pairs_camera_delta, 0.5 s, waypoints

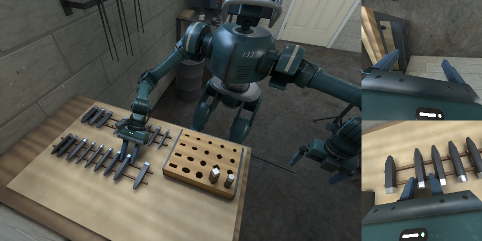R -208 149 707, -26 96 8, -93 -27 23, 36. L 439 168 599, -1 67 74, 85 40 -35, 110. Base. Camera 664, 1 -67 -74

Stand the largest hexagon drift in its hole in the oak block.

R: position x=+0 y=-1 z=-1 rotation rx=+0.0 ry=+0.3 rz=+0.4 grip=-36 | L: position x=+0 y=+0 z=+0 | base forward=+0 left=+0 turn_left=+0.0
